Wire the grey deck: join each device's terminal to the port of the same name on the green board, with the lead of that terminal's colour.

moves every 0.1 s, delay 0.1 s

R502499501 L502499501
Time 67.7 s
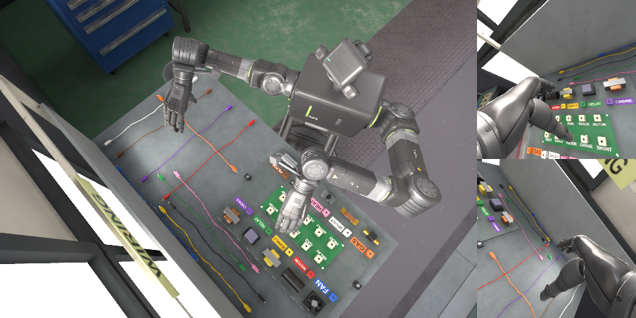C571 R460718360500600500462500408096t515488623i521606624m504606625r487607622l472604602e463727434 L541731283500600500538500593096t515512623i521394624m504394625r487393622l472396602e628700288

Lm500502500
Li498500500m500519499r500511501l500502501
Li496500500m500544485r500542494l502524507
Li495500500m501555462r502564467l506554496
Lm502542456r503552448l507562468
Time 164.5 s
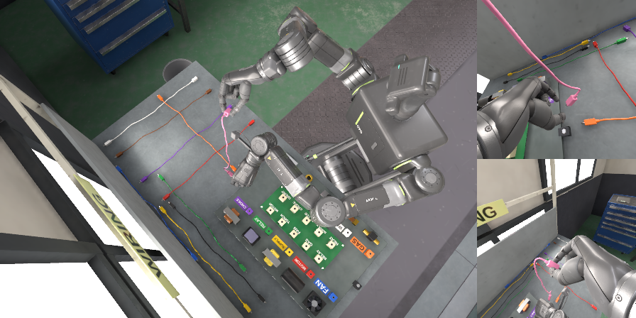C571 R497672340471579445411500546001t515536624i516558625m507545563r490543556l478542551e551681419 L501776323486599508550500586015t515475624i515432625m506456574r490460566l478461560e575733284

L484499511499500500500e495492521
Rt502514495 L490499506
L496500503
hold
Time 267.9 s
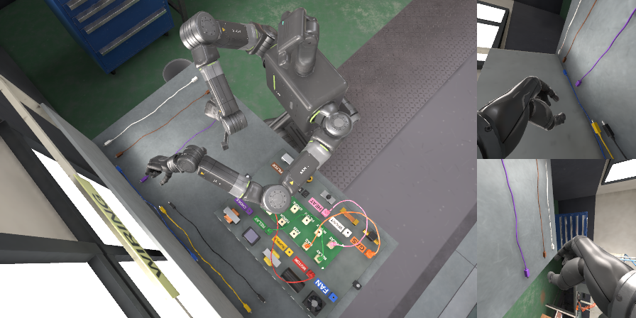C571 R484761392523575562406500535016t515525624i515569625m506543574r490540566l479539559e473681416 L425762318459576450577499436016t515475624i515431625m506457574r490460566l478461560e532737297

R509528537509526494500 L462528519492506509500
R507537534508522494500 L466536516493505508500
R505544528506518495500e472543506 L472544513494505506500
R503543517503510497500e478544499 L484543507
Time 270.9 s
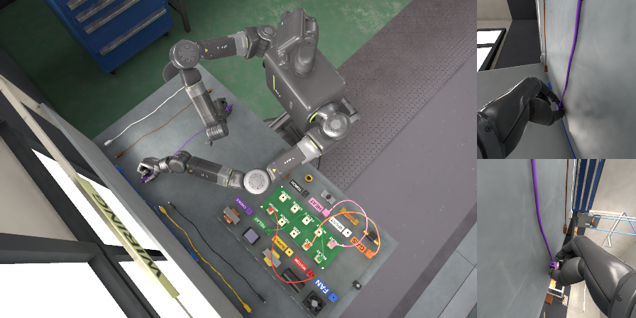C571 R490794411557561555431500572004t515533624i516560626m506543574r490540566l479539559e456711419 L404793327443561445569500428002t515466625i516441626m506456574r490460566l478461560e522754314

R501498501t500499500i500498500 L502498502t502483494i503516493l501500497
Rt500505499i501494498m500500499r500500499 L502498502t502483494i503517493m500500497r500500497l501500497
Rt501509497i502491496m500500497r500500497l500500497 Li503516494m500500497r500500497
Rt501508498i501494498 Lm500500497l500500498
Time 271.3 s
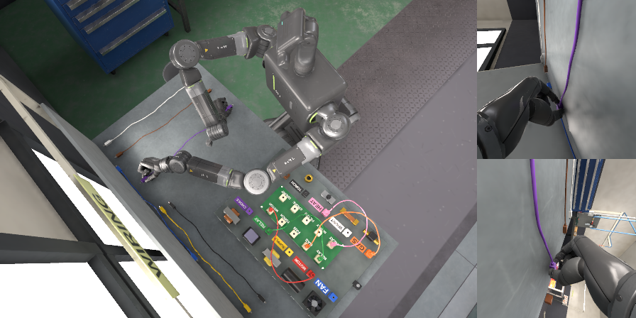C571 R490793410557561555431500572002t515533624i516558625m506544574r490541566l479539559e456711419 L404793327443561445569500428001t515465624i516443625m506456571r490460562l479461556e522754314

Rt501509497i501494498m500500497r500500497 Lm500500497r500500497l500500498
R500499501t501508498i501493498m500500497r500500497l501501498 L501498502
R500495501m500500497l501501498 L501494502m500500497r500499497l500499498
R500487501m500500497r500500497l500501498 L501487502
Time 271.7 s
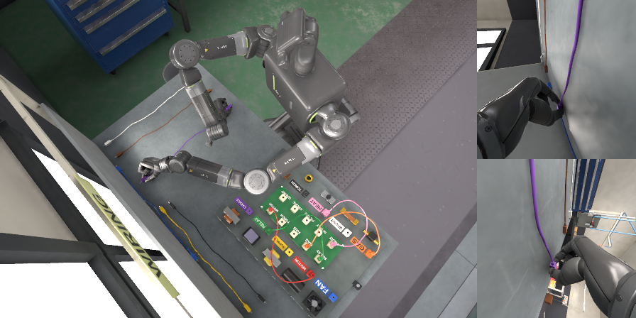C571 R490793410557561555431500572001t515535624i516558625m507544570r490540562l479540556e456711419 L404793327443561445569500428001t515465624i517442625m506456567r490460559l479461554e522754314

R499470500 L503470503m500500497r500499498l500499498
R498455499499499500500m500500497r500500497l500500498 L505453504
R498443494498497501500 L509441504501499499500
R501439490498494502500m500500497r500501498l500501498e519455504 L514438502503498497500t503484494m500499498r500499499l500499499
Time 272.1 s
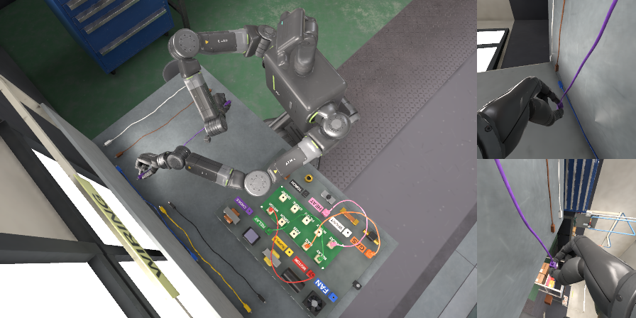C571 R489779409556562555430500572001t515535624i516558625m507544566r490540559l479541553e457703423 L405779328443561445569500428001t515465624i517442625m506456564r490459557l478459552e522748312

R506441483496489504500t501509497i501491497m500501498e530450494 L523440497505497495500
R511445477493484506500t501511497i501489497m500501498r500501499l500501499e534454490 L531444491507495493500
R514452471490479507500t501509497i501491497m500501498r499501499e534463488 L540452488509494491500i502517493r499498499
R515460467487476507500t501508498l500500499e539465487 L544460488511493490500
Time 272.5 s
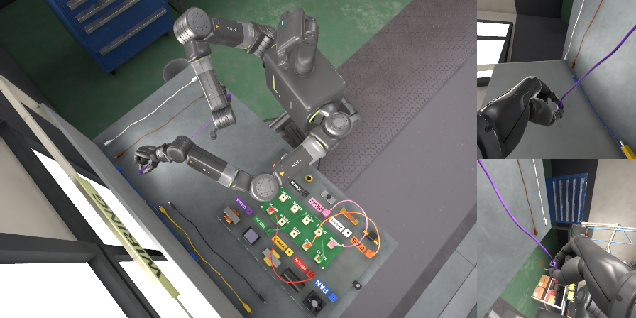C571 R491756401541570558419500558002t515535624i516558626m507545564r490541557l478542552e468684423 L415756325451570448573500432001t515464624i517442625m506455563r490458556l478458551e525736304

R513469465486475506500t501510497i502490496r500501499e536471488 L548469489512492490500
R512476464486475505500t501508498i502492498r500501499e528481490 L549475489512492490500
R511482464485475504500i501492498 L549481490513492490500
R510487464485475503500 L549487490513492491500
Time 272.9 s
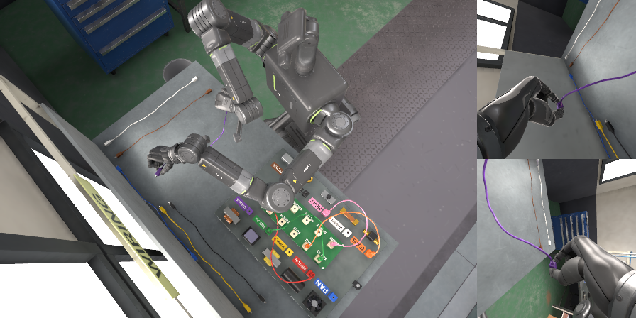C571 R495744386514583553403500526002t515535624i516558626m507545563r490542556l478542551e482671420 L436744320466583456580500439001t515465624i516442625m506455563r490457556l478458551e534728295

R509490465484475501500t501510497i501490496 L549491489513492491500e531497478
R510494465484475500500t501512496i502488495 L550494489513492491500
R510496465485475499500t501514495i502487495 L550496489513492491500
R510499465485475497500t502515495i503485495 L550498489514492492500
